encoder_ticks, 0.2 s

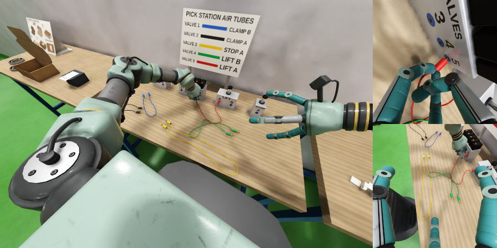R joints 60 34 -35 122 -116 95 -97, 435 -30 318, 9 81 -58, 83 -38 -40, 142, tips 0 -82 147, 71 41 147, -71 41 147. L joints 85 43 -111 72 -112 43 37, 685 332 52, 51 -9 -86, 85 19 48, 16, tips 0 -28 100, 5 -5 145, -12 -4 147. Torso joints 429. Base. Head 33 52. Camera 88 41 608, 52 33 -79, 54 -84 0
2730,2437,1652,3436,733,3131,946,142,0,-82,147,71,41,147,-71,41,147,3017,2539,781,2863,774,2533,2468,16,0,-28,100,5,-5,145,-12,-4,147,429,0,0,2048,2419,2638

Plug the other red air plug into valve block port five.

2730,2436,1650,3431,734,3130,942,142,0,-82,147,71,41,147,-71,41,147,3011,2515,791,2807,810,2533,2419,3,0,-28,101,-5,0,139,2,1,140,429,0,0,2048,2419,2638
